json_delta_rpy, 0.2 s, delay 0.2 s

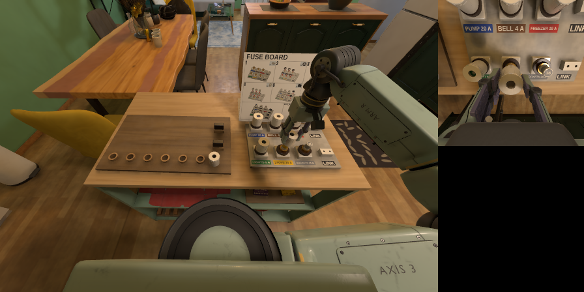R 578 -253 133, 0 0 -100, -1 -100 0, 41. Base. Head 1 53. Camera 230 1 536, 60 1 -80, 1 -100 0

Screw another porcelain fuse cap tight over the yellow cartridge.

{"arm": {"position": {"x": 0.0, "y": -1.0, "z": -5.2}, "grip": 0.29}}
